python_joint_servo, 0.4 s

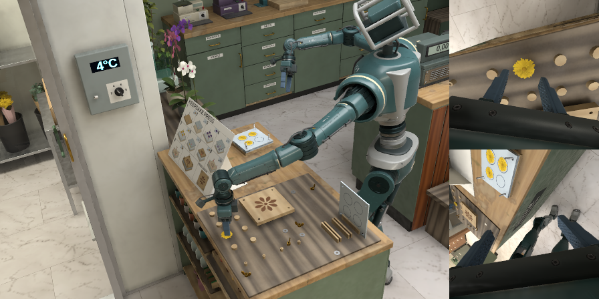R joints 93 34 -96 74 -54 74 -160, 526 -93 1069, -16 55 -82, 19 -80 -57, 110. L joints 52 77 -67 35 -82 76 -11, 319 741 918, 0 -1 -100, 55 -84 1, 52. Torso joints 474. Base. Camera -448 1700 2034, 52 -67 -54, -82 -57 -9
right.servo_j([1.615, 0.592, -1.675, 1.297, -0.934, 1.284, -2.788])
right.gripper.move(0.110)
left.servo_j([0.908, 1.344, -1.174, 0.618, -1.434, 1.321, -0.197])
left.gripper.move(0.052)
torso.move(0.474)
base.move(0.000, 0.000, 0.000)

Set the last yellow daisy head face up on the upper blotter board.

right.servo_j([1.616, 0.593, -1.675, 1.299, -0.934, 1.283, -2.787])
left.servo_j([0.904, 1.241, -1.173, 0.456, -1.439, 1.290, -0.270])
